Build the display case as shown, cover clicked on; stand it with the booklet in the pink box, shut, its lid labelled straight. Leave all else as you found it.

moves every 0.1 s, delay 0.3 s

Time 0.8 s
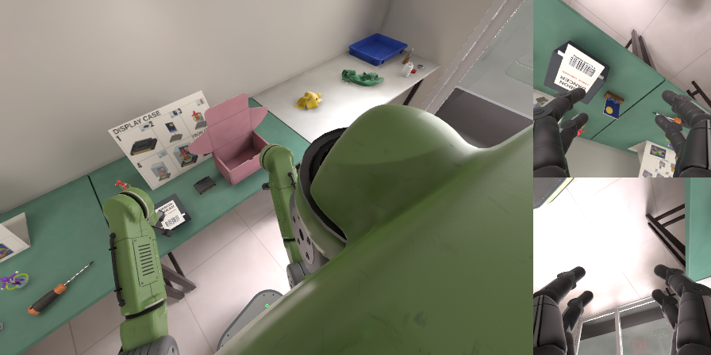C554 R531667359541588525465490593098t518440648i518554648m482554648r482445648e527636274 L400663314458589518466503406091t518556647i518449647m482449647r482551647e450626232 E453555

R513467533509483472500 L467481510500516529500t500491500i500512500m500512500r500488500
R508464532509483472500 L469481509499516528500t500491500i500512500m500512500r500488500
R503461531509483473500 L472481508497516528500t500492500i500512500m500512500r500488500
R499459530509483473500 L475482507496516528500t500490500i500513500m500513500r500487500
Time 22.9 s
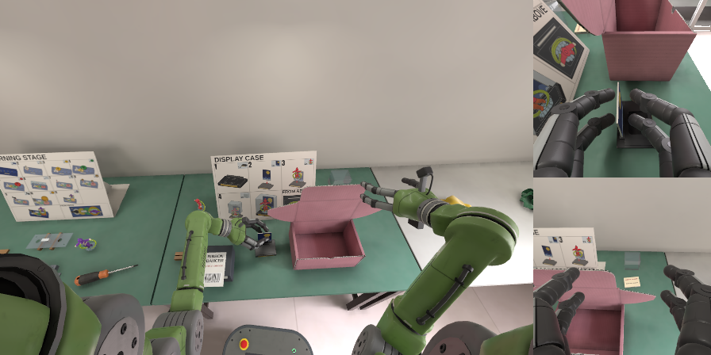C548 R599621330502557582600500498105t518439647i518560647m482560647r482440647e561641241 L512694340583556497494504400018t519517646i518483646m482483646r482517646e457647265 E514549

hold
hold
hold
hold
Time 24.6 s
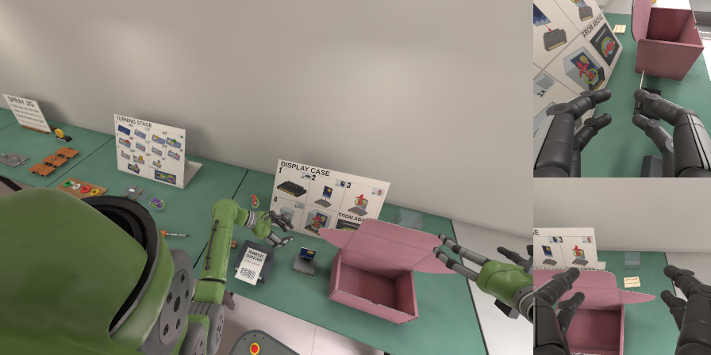C547 R619621303521557579597500474105t518439647i518560647m482560647r482440647e561642227 L517679348582557504502505400027t519522646i518478646m482478647r482522646e463646268 E527548

L478488532499482501500
L478490534499482501500
L479492534499481501500
L479495534499481501500
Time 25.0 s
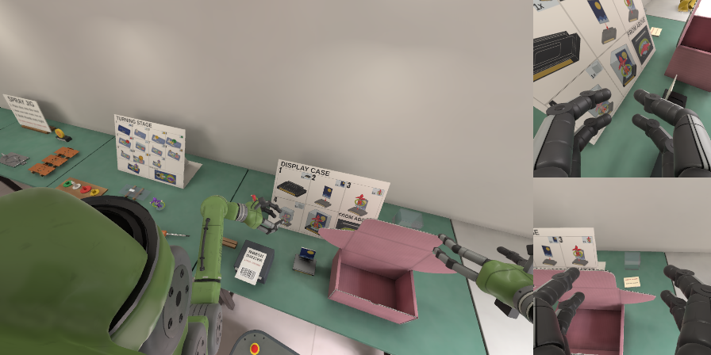C547 R619621303521557579597500474105t518439647i518560647m482560647r482440647e562642226 L507673363577557527531504405027t519522646i518478646m482478647r482522646e463646269 E527548

L480496535499482501500
L481499534498482500500
L482502532498481500500
L483506530498481500500
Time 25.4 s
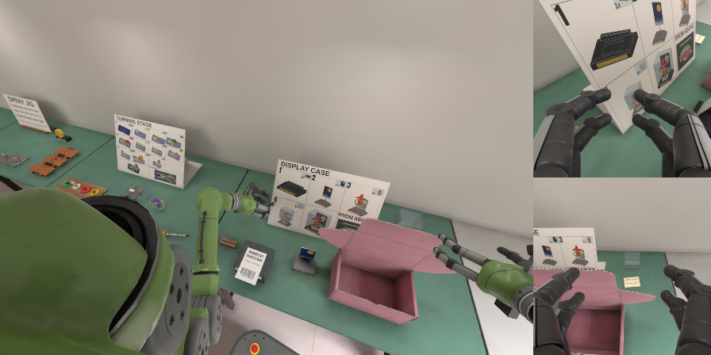C547 R619621303521557579597500474105t518439647i518560647m482560647r482440647e562642226 L499672377568559544552502415027t519522646i518478646m482478646r482522646e462645274 E527548

L486509527499482500500
L487512523499482499500
L489514520499482499500
L491515517499484499500
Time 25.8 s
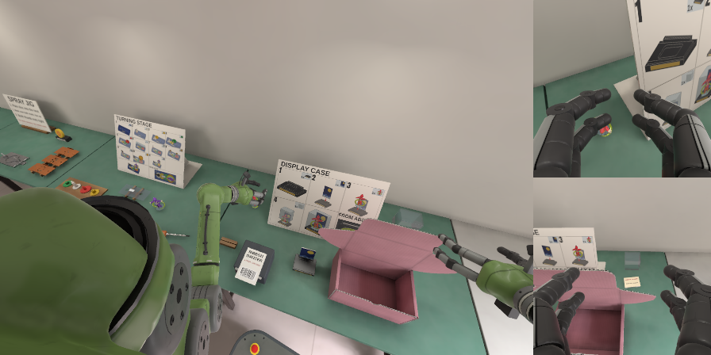C547 R619621303521557579597500474105t518439647i518560647m482560647r482440647e562642226 L491674391555560558573499432027t519522646i518478646m482478646r482522646e462645278 E527548

L493512513500487499500
L495508509500491500500
hold
L500501500500498500500
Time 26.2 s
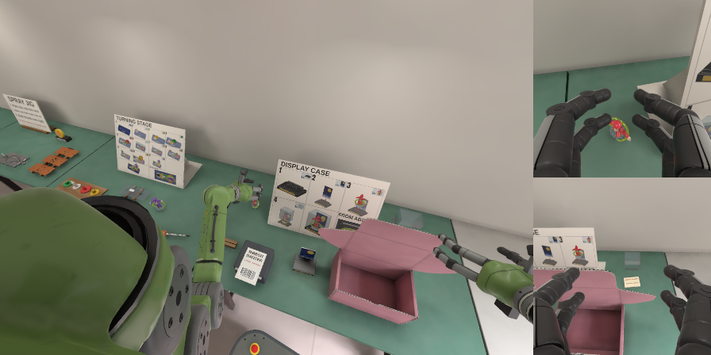C547 R619621303521557579597500474105t518439647i518560647m482560647r482440647e561642226 L486680400542560568587496451027t519522646i518478646m482478646r482522646e462645280 E527548

hold
hold
hold
hold
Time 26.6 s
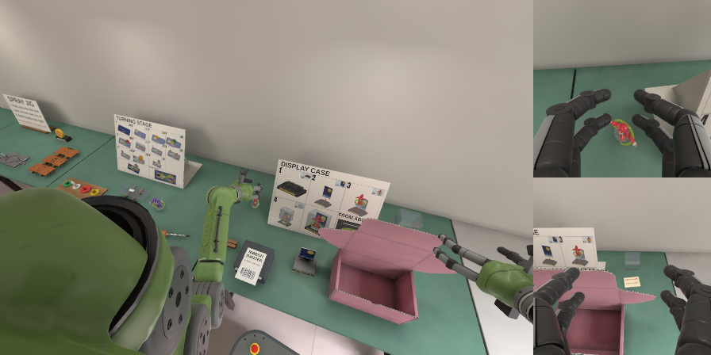C547 R619621303521557579597500474105t518439647i518560647m482560647r482440647e561642226 L485681401539560570589496454027t519522646i518478646m482478646r482522646e463645280 E527548

L500501499
hold
hold
hold
L501506498
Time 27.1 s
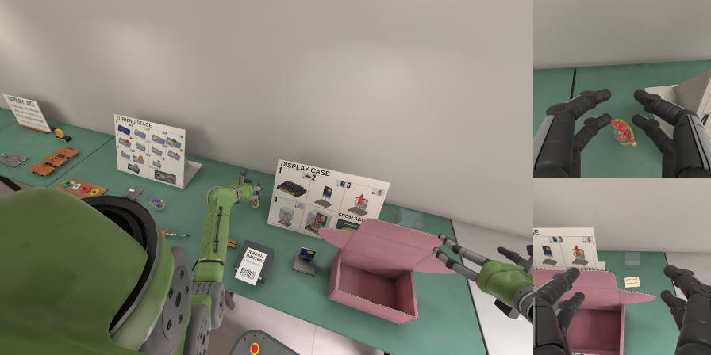C547 R619621303521557579597500474105t518439647i518560647m482560647r482440647e561642226 L486681401539560570589496454027t519522646i518478646m482478646r482522646e463645280 E527548

L502513497500501500500
L501515497
L500514499
L500514499
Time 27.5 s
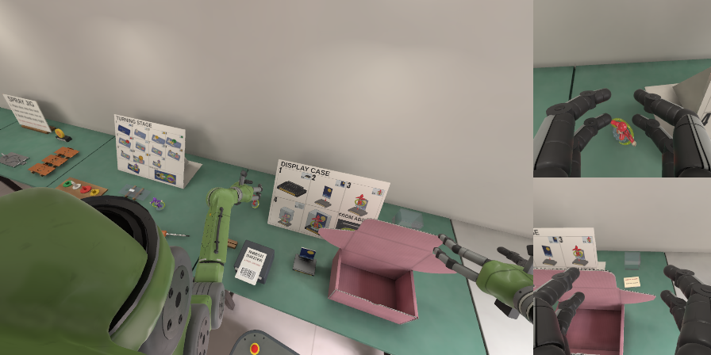C547 R619621303521557579597500474105t518439647i518560647m482560647r482440647e561642226 L486684400539560570589496454027t519522646i518478646m482478646r482522646e463646279 E527548

L500512499
L499508499
L499502499
hold
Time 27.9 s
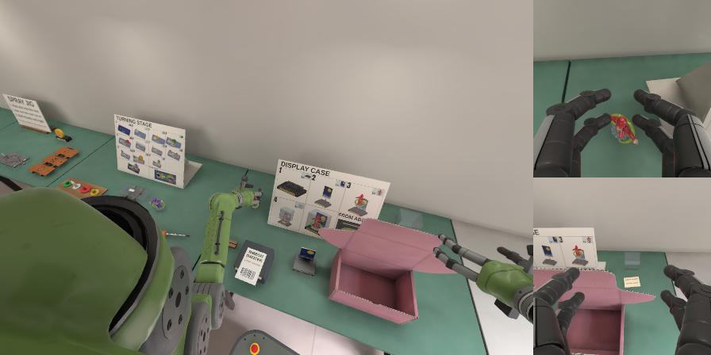C547 R619621303521557579597500474105t518439647i518560647m482560647r482440647e561642226 L486690400539560570588496454027t519522646i518478646m482478646r482522646e463646280 E527548

hold
L500499499
hold
Lt500496500i500504500m500505500r500495500
hold
Lt500496500i500504500
Lt500496500i500504500m500505500r500495500
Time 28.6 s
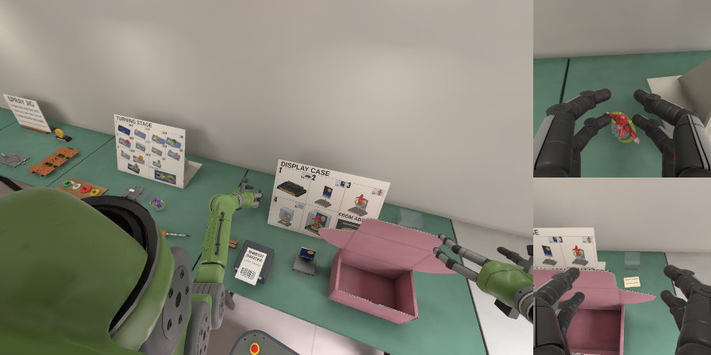C547 R619621303521557579597500474105t518439647i518560647m482560647r482440647e561642226 L486691400539560570588496454027t519522646i518478646m482478646r482522646e463646280 E527548

Lt500496500i500504500m500505500r500495500
Lt500496500i500504500m500505500r500495500
Lt500496500i500504500m500505500r500495500
Lt500496501i500504501m500500499r500500499
